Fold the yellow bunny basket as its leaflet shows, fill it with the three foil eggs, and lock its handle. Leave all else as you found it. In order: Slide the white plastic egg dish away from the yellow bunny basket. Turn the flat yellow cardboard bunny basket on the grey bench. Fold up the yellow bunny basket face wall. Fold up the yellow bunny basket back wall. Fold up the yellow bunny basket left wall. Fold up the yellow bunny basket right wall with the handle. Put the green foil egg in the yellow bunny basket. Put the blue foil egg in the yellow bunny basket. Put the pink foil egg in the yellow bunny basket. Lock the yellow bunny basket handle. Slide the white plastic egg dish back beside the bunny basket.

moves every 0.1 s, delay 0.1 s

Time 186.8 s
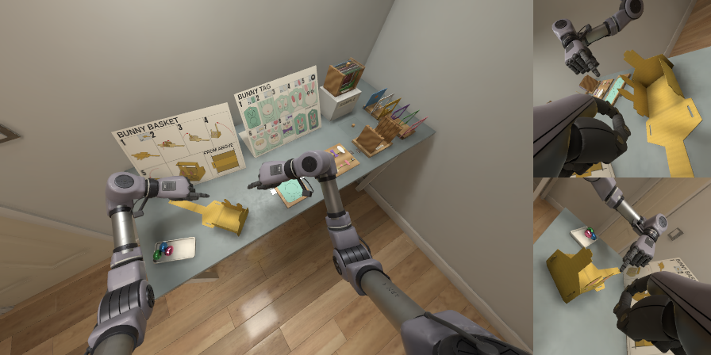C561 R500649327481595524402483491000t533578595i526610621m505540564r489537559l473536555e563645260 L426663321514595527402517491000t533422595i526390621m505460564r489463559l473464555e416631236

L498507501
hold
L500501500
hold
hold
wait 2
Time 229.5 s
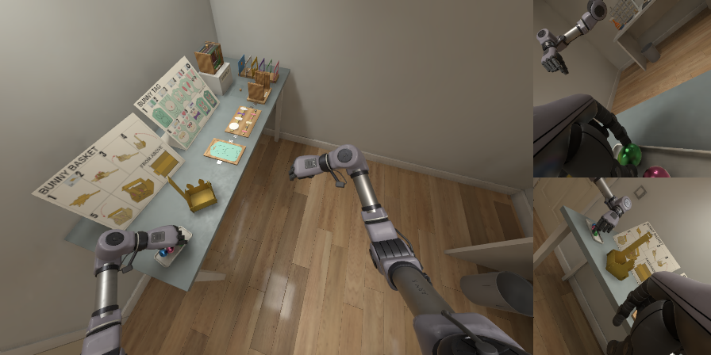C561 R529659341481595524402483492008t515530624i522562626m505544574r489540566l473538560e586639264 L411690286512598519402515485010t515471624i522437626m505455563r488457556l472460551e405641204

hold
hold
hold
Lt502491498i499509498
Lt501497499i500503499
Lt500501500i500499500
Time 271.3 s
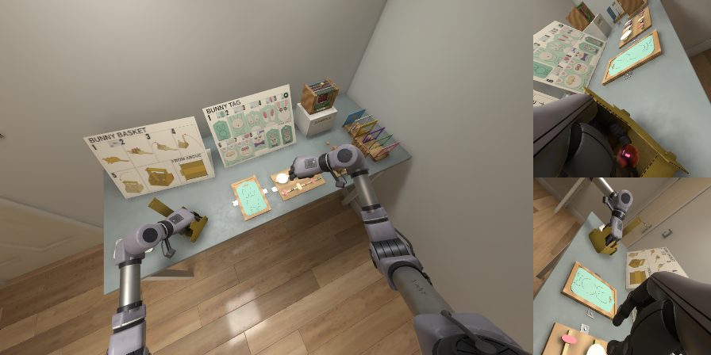C561 R530659337481595524402483492008t515530624i522562626m505544574r489540566l473538560e588639260 L421690298493599507439502421013t514474624i522435626m505456567r488459559l473461554e417648199

Lt500504500i500496500
Lt500503500i500495500m500500503r500501503l500501502
Lt501501500m500500505r500501505l500501504
Lm500500506r500501505l500501504
Lr500500504l500500503
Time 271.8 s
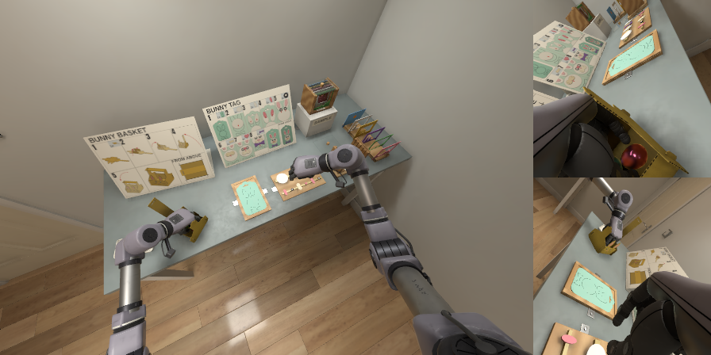C561 R530659337481595524402483492008t515530624i522562626m505544574r489540566l473538560e588639260 L421690298493599507439502421018t515477624i522430626m505457571r489460563l473463557e417648199

Ll500500502
Lm500500501
Lm500500501
hold
L500496500
L500488500
L499478500
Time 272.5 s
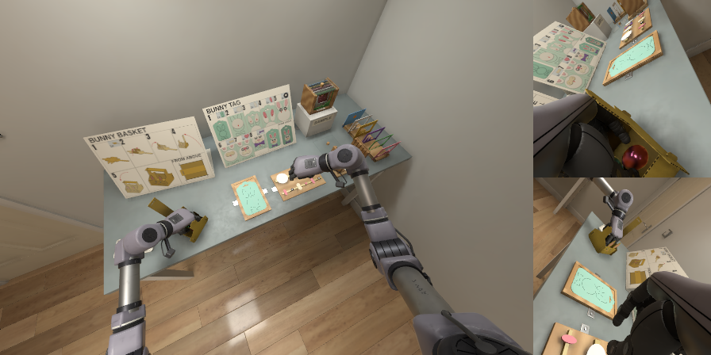C561 R530659337481595524402483492008t515530624i522562626m505544574r489540566l473538560e588639260 L421688298493599507439502421018t515476624i522430626m505457574r489460566l473463559e416647199

L499467501
L500462501
L500461500
L500465500
L500472500
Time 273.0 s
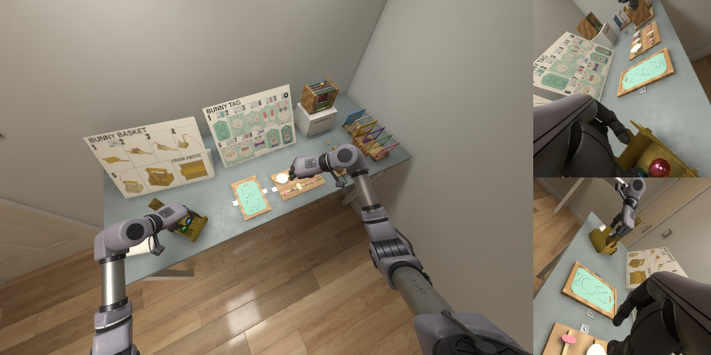C561 R530659337481595524402483492008t515530624i522562626m505544574r489540566l473538560e588639260 L421668298493599508439502421018t515476624i522430626m505457574r489460566l473463559e410644201

L500481500
L500489500
L500496500
hold
hold
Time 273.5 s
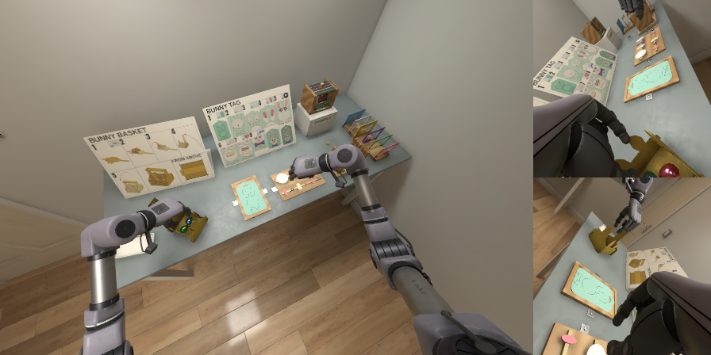C561 R530659337481595524402483492008t515530624i522562626m505544574r489540566l473538560e588639260 L421663298493599507439501421018t515476624i522430626m505457574r489460566l473463559e408642203

hold
Lt512495501i501491500m500500505r500500501
Lt538477494i503467497m500492528r501503513l500500505
Lt550457479i506446486m500452550r499479545l499493527
Lt537442462i506442475m500407533r495429549l492459544
Lt503441457i504461476m500406501r491399517l484423524
Lt488461471m500442480r492418485l485427499
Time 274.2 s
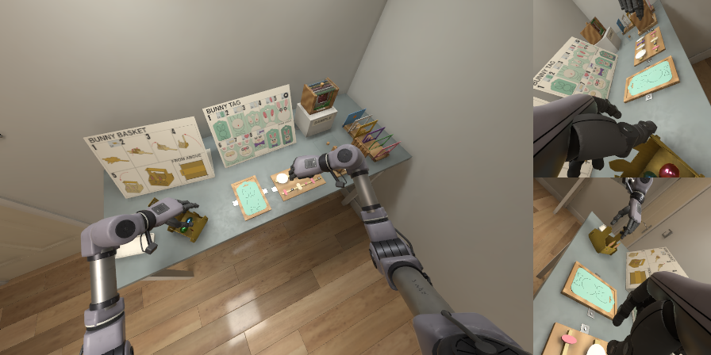C561 R530659337481595524402483492008t515530624i522562626m505544574r489540566l473538560e588639260 L421663298493599507439501421029t569436605i528376614m505410627r488438613l472454590e408642203

Lt489483488m500481486r496461478l491457482
Lt494497500i500501500m500503502r499490491l497489492
Lt496507509i499506506m500542519r502516511l501503502
Lt489514514i498517513m500592502r507571520l508535516
Lt481519515i498520513m500596456r509601485l515573500
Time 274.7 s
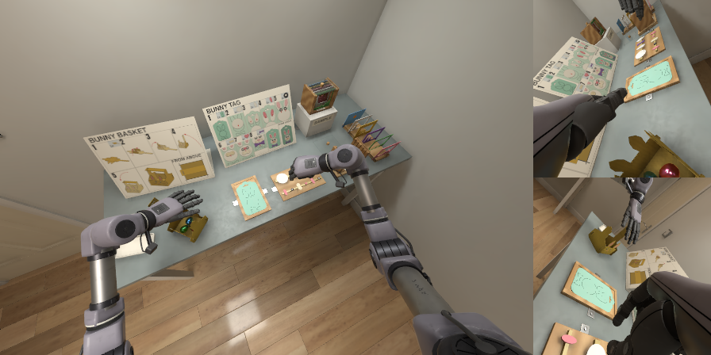C561 R530659337481595524402483492008t515530624i522562626m505544574r489540566l473538560e588639260 L421663298493599507439502421020t557400580i529364606m505366617r480361603l457383590e408642203

Lt479516509i498520511m500559439r506581449l515572466
Lt487509504r502534443l508542453
Lt494505502i499506503l502510466
Lt497502501m500499495
L500498500r500500497l500500496
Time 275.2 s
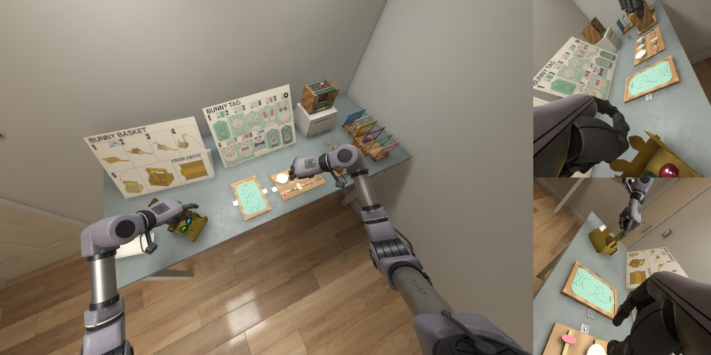C561 R530659337481595524402483492008t515530624i522562626m505544574r489540566l473538560e588639260 L421663298493599507439502421000t534421594i527389621m505461566r489463560l473464557e408642203

L499489500t499501501l500500498
L498477500501501500500t500501500
L494465501503502500500
L489457500505502499500t500500499
L483455500508503498500
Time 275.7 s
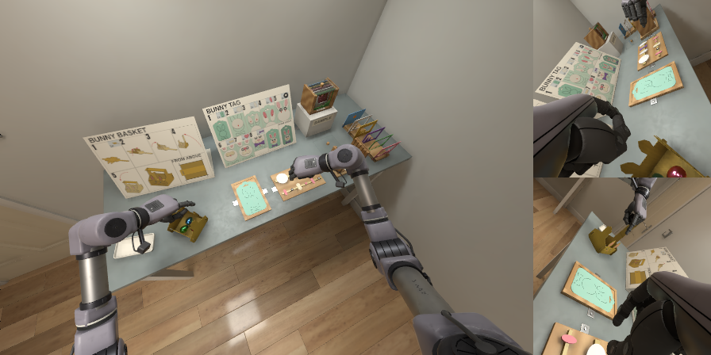C561 R530659337481595525402483492008t515530624i522562626m505544574r489540566l473538560e588639260 L419651298493599511438504422000t533422595i526390621m505460564r489463559l473464554e401637205

L477459500510505498500
L472466500511506498500
L469474500512506498500
L469483500513506498500
L470491500513506498500
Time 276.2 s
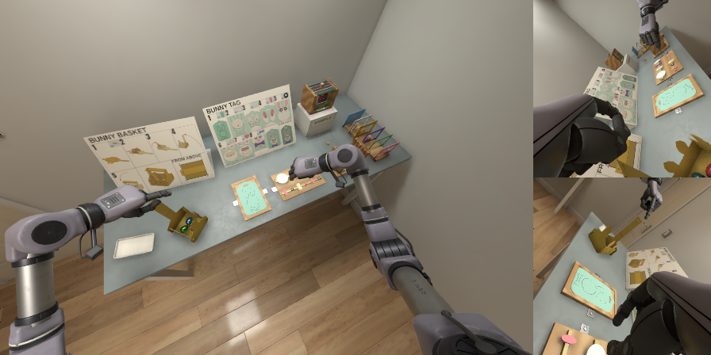C561 R530659337481595525402483492008t515530624i522562626m505544574r489540566l473538560e588639260 L405631299499595531431522431000t533422594i526390621m505460564r489463559l473464554e386624198

L472499501511506498500
L474504501510505498500
L476510501510504498500
L478515500509503499500
L482523500507503500500
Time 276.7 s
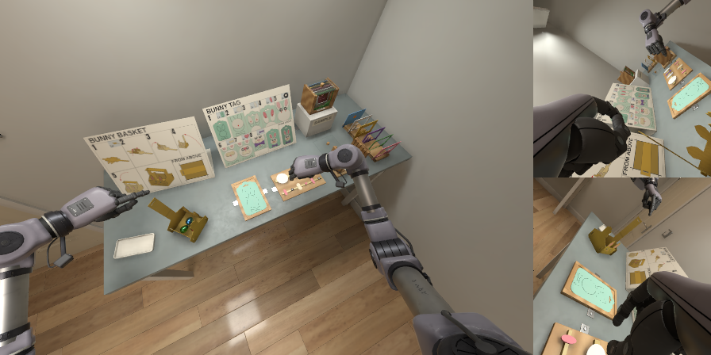C561 R530659337481595524402483492008t515530624i522562626m505544574r489540566l473538560e588639260 L392631300507588548426537444000t533422594i526390621m505460564r489463559l473464554e384622193

L485529501506503500500
L490530501
L495526500501500500500
L498516500
hold
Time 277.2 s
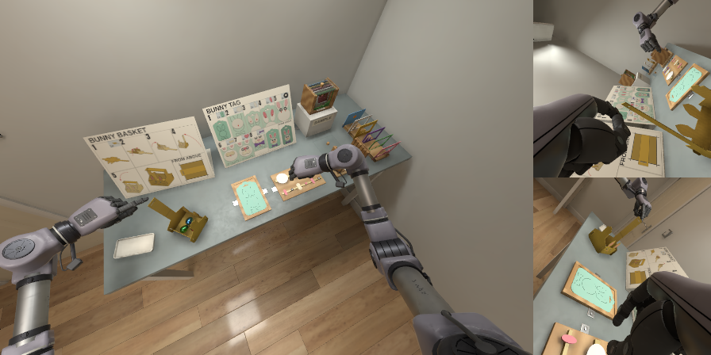C561 R530659337481595525402483492008t515530624i522562626m505544574r489540566l473538560e588639260 L385646300510583555424542450000t533422594i526390621m505460564r489463559l473464554e388627192

L499500500500500500500
hold
hold
L513498495499500501500
L526498490498500503500
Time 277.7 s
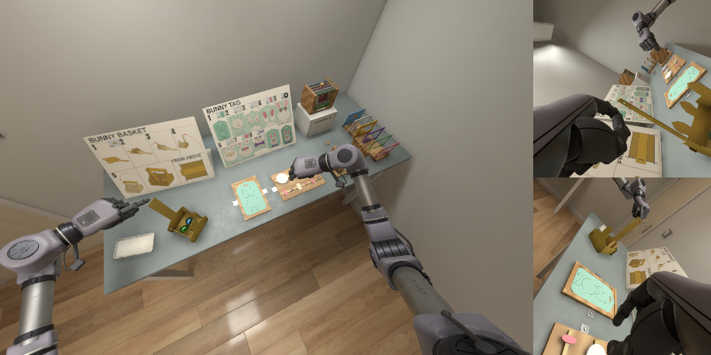C561 R530659337481595525402483492008t515530624i522562626m505544574r489540566l473538560e588639260 L386647300510583555424542450000t533422594i526390621m505460564r489463559l473464554e388627191

L533501486497500504500
L535505485496500505500
L533510486496500506500
L529516488496501506500
L520524492495501506500
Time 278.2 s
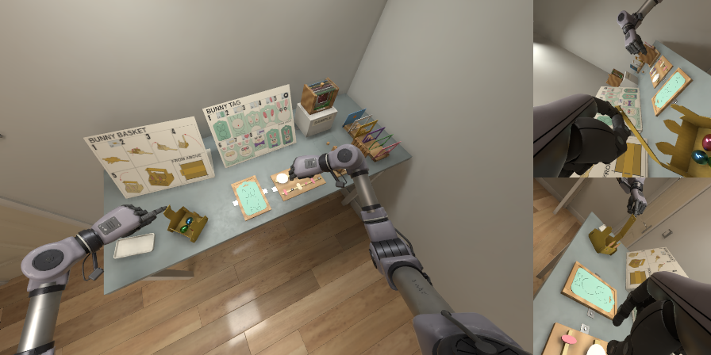C561 R530659337481595524402483492008t515530624i522562626m505544574r489540566l473538560e588639260 L403650293501587550421531447000t533422594i526390621m505460564r489463559l473464554e389628181

L510529496495500506500
L502529499496500505500
L497525501497501505500
L497519502497501504500
L498513501
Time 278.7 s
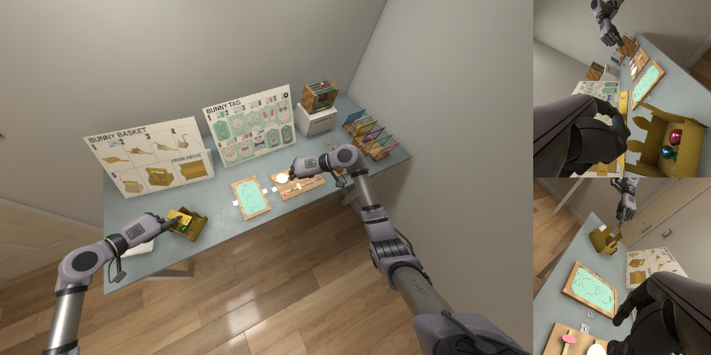C561 R530659337481595525402483492008t515530624i522562626m505544574r489540566l473538560e588639260 L406664291492590543418518446000t533422594i526390621m505460564r489463559l473464554e395634182

L499508500
L498505500
L497503501
L496501502
L497502502
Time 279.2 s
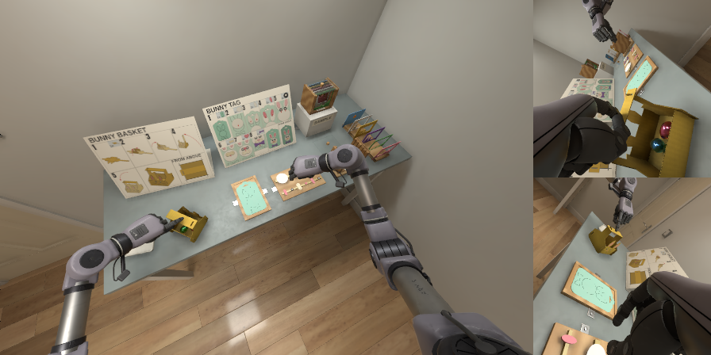C561 R530659337481595525402483492008t515530624i522562626m505544574r489540566l473538560e588639260 L405668291491590543417518446000t533422594i526389621m505460564r489463559l473464554e396635183

L498502501
L499498500
L500493500i500501500
L500486500
L500482500
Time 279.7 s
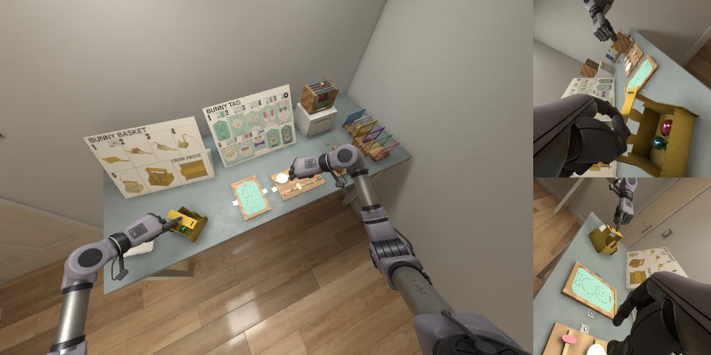C561 R530659337481595524402483492008t515530624i522562626m505544574r489540566l473538560e588639260 L404666292491590543418518446000t533422594i526390621m505460564r489463559l473464554e395634183

L500488500
L500496500
hold
hold
hold
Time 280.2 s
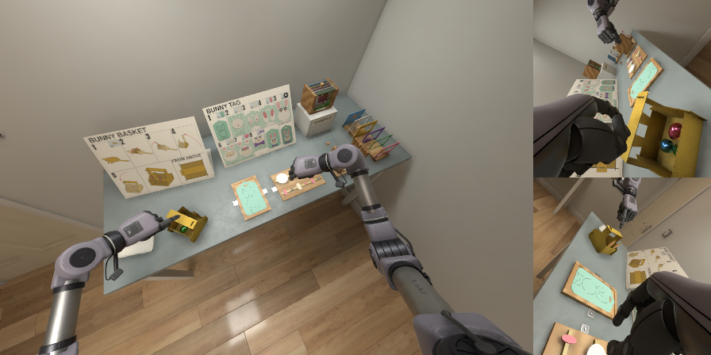C561 R530659337481595524402483492008t515530624i522562626m505544574r489540566l473538560e588639260 L404662292491590543417517446000t533422594i526390621m505460564r489463559l473464554e393633183

Lt500507508i500501501m500501505r500500501
Lt497528524i500502502m500500523r501503514l501503505
Lt491557531i500503503m500474553r500490545l501502527
Lt487571521i500504502m500441554r497453560l496478550
Lt486561506m500443534r495436546l488438544
Lt490537497m500463508r496448517l487437521
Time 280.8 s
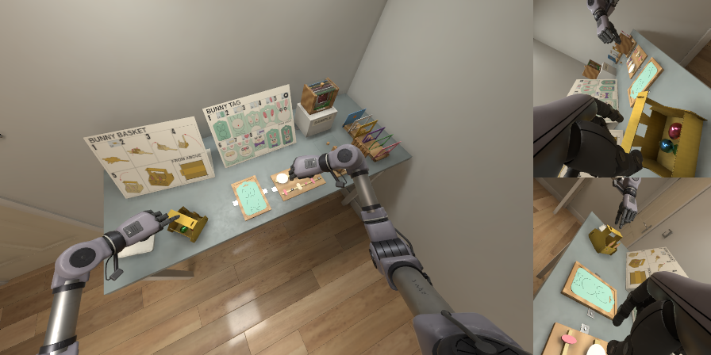C561 R530659337481595524402483492008t515530624i522562626m505544574r489540566l473538560e588639260 L404662292491590543417517446062t523485627i526394624m505422623r488439616l472456597e393633183

Lt495518497m500482500r498475500l492462499
Lt498507498r499486498l497488495
Ll498493496
hold
hold
